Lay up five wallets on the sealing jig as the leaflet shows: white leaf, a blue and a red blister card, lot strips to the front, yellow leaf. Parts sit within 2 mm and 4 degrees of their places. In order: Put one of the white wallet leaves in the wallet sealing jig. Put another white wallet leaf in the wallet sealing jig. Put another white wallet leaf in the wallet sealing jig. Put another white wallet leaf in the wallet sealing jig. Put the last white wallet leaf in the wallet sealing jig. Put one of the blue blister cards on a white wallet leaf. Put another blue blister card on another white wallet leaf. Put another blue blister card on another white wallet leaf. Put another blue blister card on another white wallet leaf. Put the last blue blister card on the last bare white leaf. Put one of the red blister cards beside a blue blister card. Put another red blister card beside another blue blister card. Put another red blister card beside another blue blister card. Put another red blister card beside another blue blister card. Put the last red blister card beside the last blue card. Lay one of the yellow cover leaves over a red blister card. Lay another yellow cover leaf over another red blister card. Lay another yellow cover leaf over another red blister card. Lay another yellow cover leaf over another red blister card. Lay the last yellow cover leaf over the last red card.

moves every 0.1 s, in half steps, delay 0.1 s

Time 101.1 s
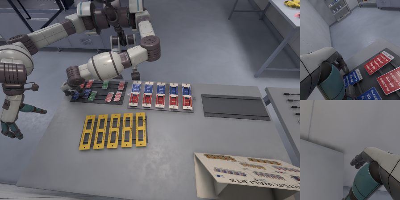C555 R349647321500600500457500410119t521486652i530630654m506630655e297620438 L366682391500600500599500488022t524471633i525412635m509446593e495621427

Li500505500
Li500503500
Lt500502499i500501499
Lt500500499i500502499m500500496
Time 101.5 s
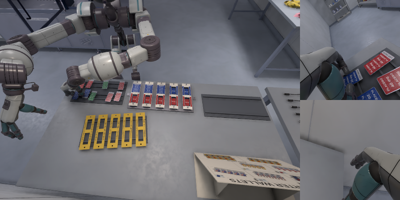C555 R349647321500600500457500410119t521486652i530630654m506630655e297620438 L366682391500600500599500488015t524467633i526417635m509446593e495621427

hold
Lt500497499i500503499m500500496
Lm500500496
Li501504499m500500496
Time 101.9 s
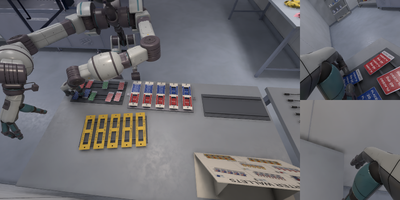C555 R349647321500600500457500410119t521486652i530630654m506630655e297620438 L366682391500600500599500488015t524468633i526418635m509446589e495621427

Lm500500496
Lm500500496
hold
L500490500m500499497
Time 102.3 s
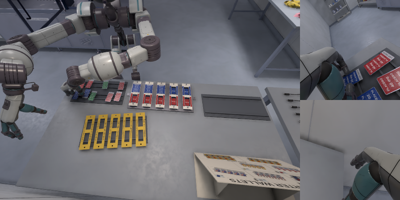C555 R349647321500600500457500410119t521486652i530630654m506630655e297620438 L366682391500600500599500488014t524467633i526418635m509445584e495621427

L500468500
L517444499
L547426500e544462513
L585436501e576466522
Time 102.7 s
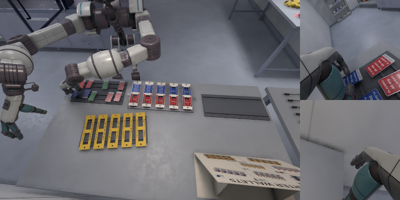C555 R349647321500600500457500410119t521486652i530630654m506630655e297620438 L367677391500600500599500488015t524467633i526418635m509445581e495619428

L617462504e602482531
L635488504502500501500e617502539
L641500504e617510544
L641502504e616514551
